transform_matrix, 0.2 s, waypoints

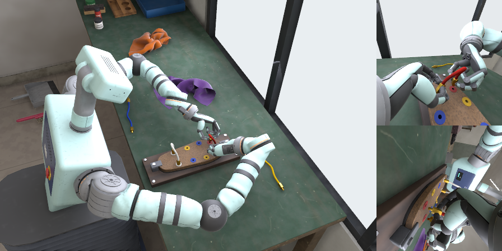R 547 -92 71, 0 83 -56, -100 1 1, 3, tips 14 26 91, 16 46 92, 5 38 53. L 550 -62 67, -10 -80 -59, -99 13 0, 3, tips 16 -27 91, 15 -47 92, 6 -38 52. Base. Camera 149 -820 1084, 25 62 -74, 93 -38 0
right matrix: -0.011 -1.000 0.002 0.547 -0.563 0.008 0.827 -0.092 -0.827 0.008 -0.563 0.071; gripper: 0.003; thumb: 0.014 0.026 0.091; index: 0.016 0.046 0.092; middle: 0.005 0.038 0.053
left matrix: -0.076 -0.992 -0.104 0.550 -0.584 0.128 -0.802 -0.062 0.808 0.000 -0.589 0.067; gripper: 0.003; thumb: 0.016 -0.027 0.091; index: 0.015 -0.047 0.092; middle: 0.006 -0.038 0.052
base: 0.000 0.000 0.000

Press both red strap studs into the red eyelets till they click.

right matrix: -0.011 -1.000 0.003 0.542 -0.562 0.008 0.827 -0.092 -0.827 0.007 -0.562 0.065; gripper: 0.000; thumb: 0.016 0.040 0.085; index: 0.018 0.034 0.085
left matrix: -0.074 -0.992 -0.103 0.552 -0.585 0.127 -0.801 -0.064 0.808 0.000 -0.590 0.062; gripper: 0.000; thumb: 0.018 -0.041 0.085; index: 0.018 -0.036 0.084
